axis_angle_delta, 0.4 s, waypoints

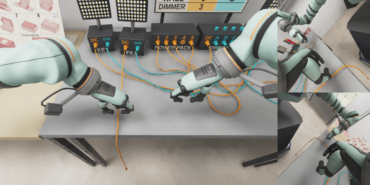R 440 -124 911, 0 0 -100, 1 100 0, 9, tips 14 24 90, 15 55 92, 5 36 63. L 429 59 869, 0 0 -100, 1 100 0, 9, tips 15 -24 91, 15 -55 91, 6 -36 62. Base. Head 0 34. Camera 243 0 1204, 61 0 -79, 0 -100 0

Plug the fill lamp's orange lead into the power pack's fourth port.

right position: 0.1 0.0 -0.1; rotation: -0.04 1.00 0.08 0.1; thumb: 0.0 0.0 0.0; middle: 0.0 0.0 0.0
left position: 0.5 0.4 -3.2; rotation: 0.08 0.25 0.96 0.7; gripper: 0.9; thumb: 0.1 0.0 0.0; index: 0.0 0.0 0.0; middle: 0.0 0.0 0.0
base: 0.0 0.0 0.0
head: -0.2 -0.2
